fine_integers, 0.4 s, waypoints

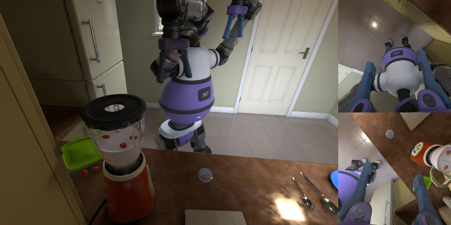R 392 -445 397, 14 -3 -99, -10 -100 2, 100. L 308 -19 492, 0 0 -100, 0 -100 0, 100. Camera 822 -806 585, -68 53 -51, 61 79 0
39224,-44526,39730,31079,-1463,2204,10000,30790,-1882,49155,31400,20,-19,10000

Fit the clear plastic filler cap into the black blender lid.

42858,-42450,31240,30713,-2485,3976,10000,30781,-1884,49148,31396,24,-14,10000
